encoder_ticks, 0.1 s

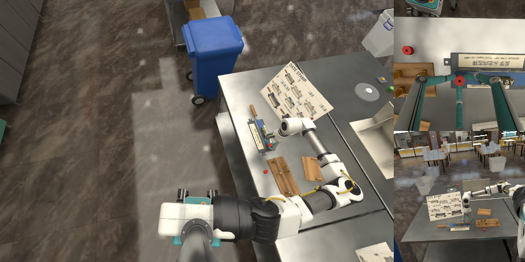R joints 39 72 -52 85 -104 77 -156, 460 -474 903, -1 0 -100, 97 -25 0, 21, tips 0 -16 198, 15 9 199, -15 9 199. Torso joints 494. Base. Camera 36 -10 1997, 42 2 -91, 4 -100 -1
2490,2866,1453,3017,867,2929,276,21,0,-16,198,15,9,199,-15,9,199,494,0,0,2048

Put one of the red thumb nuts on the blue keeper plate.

2487,2862,1452,3012,865,2924,274,6,0,-3,194,-2,-1,192,1,-1,192,494,0,0,2048
